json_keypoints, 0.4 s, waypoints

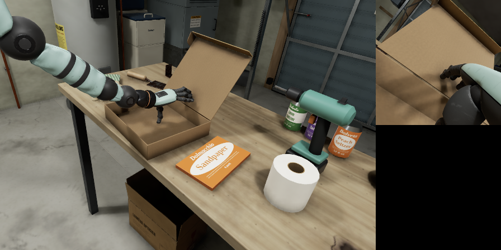R 658 -70 49, 56 -8 -82, 81 -11 57, 96, tips 16 -34 111, 27 119 116, 5 131 110, -17 119 113, -42 112 96. Base. Camera 46 -722 536, 62 58 -53, 72 -69 9
{"arm": {"points": [590.4, -60.2, 147.4, 610.9, -63.7, 15.7, 705.3, -77.0, 81.9], "thumb": [15.9, -34.3, 110.6], "index": [27.5, 119.3, 116.3], "middle": [5.0, 131.2, 110.4], "ring": [-17.5, 119.4, 113.3], "little": [-42.0, 112.2, 95.9]}, "base": [0.0, 0.0, 0.000]}

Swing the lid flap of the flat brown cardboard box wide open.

{"arm": {"points": [589.8, -60.7, 139.5, 611.3, -64.6, 8.1, 705.2, -77.6, 75.0], "thumb": [14.8, -54.0, 89.9], "index": [29.4, 133.9, 101.5], "middle": [5.0, 133.2, 105.9], "ring": [-18.9, 131.0, 103.7], "little": [-45.0, 124.0, 84.1]}, "base": [0.0, 0.1, 0.000]}
